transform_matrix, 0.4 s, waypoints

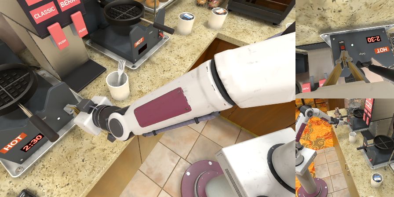R 389 685 990, 60 66 -46, -74 67 0, 0. Camera 53 502 1451, 55 -15 -82, -27 -96 0
matrix: -0.304 -0.741 0.598 0.389 -0.339 0.671 0.659 0.685 -0.890 -0.002 -0.455 0.990; gripper: 0.000

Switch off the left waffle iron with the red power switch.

matrix: -0.302 -0.742 0.598 0.393 -0.336 0.670 0.662 0.689 -0.892 -0.001 -0.452 0.966
